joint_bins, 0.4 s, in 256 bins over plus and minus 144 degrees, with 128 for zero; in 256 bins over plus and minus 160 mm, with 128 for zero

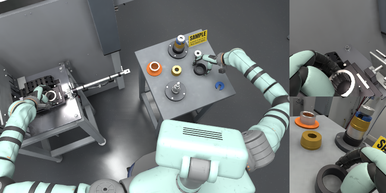R joints 26 64 -26 85 115 -55 -1, 508 -335 17, -16 40 -90, 93 37 0, 61, tips 13 4 104, 18 78 106, 4 75 105. L joints 64 87 -72 93 105 -31 34, 569 375 121, 1 -35 -94, -100 -2 0, 51, tips 13 -6 105, 18 -68 105, 4 -70 105. Torso joints 198. Base. Camera 107 121 1155, 30 -12 -95, -34 -94 1

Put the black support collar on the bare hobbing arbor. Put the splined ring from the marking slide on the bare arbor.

128 128 128 128 128 128 128 179 128 126 128 128 122 128 128 128 128 128 128 128 128 128 128 128 94 128 116 127 128 135 127 128 133 127 128 128 128 128
